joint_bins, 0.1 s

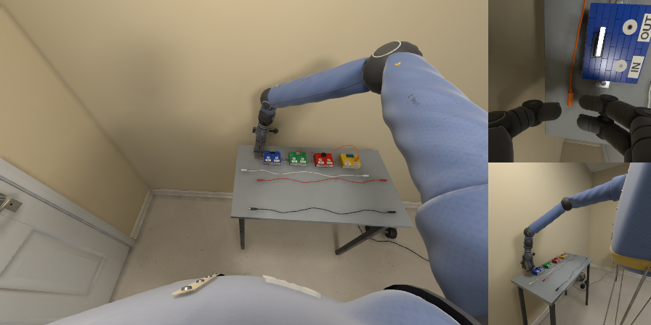R joints 88 13 -128 73 -44 7 -27, 896 -30 55, 10 12 -99, -99 -1 -10, 21, tips 0 -22 159, 15 21 160, -15 21 160. Torso joints 872. Base. Camera 135 0 900, 60 4 -80, 6 -100 0

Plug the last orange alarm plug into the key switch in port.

128 128 128 128 128 128 128 35 128 128 128 128 128 128 128 128 128 128 128 128 128
